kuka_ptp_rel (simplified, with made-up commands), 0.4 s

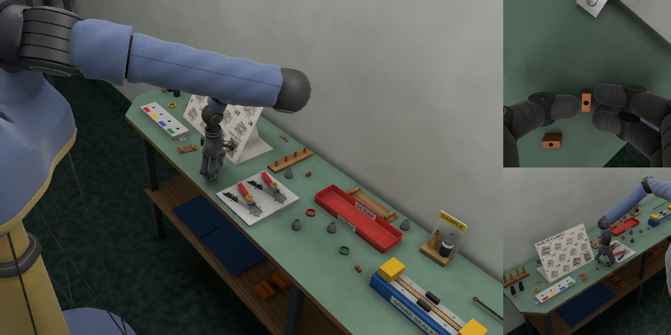R joints 52 67 -87 109 -63 -24 -46, 534 -463 15, 0 -1 -100, -99 14 0, 12, tips 0 -18 158, 15 16 160, -15 16 160. Torso joints 912. Base. Camera -801 -862 1163, 77 15 -63, 21 -98 2

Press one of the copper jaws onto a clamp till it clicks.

PTP_REL {A1 0.03, A2 -0.03, A3 0.01, A4 -0.06, A5 -0.03, A6 0.03, A7 -0.01}
GRIP(1.9)
SET_thumb({thumb_x 0.0, thumb_y 4.9, thumb_z 0.4})
SET_index({index_x 0.0, index_y -5.3, index_z -0.2})
SET_middle({middle_x 0.0, middle_y -5.3, middle_z -0.2})
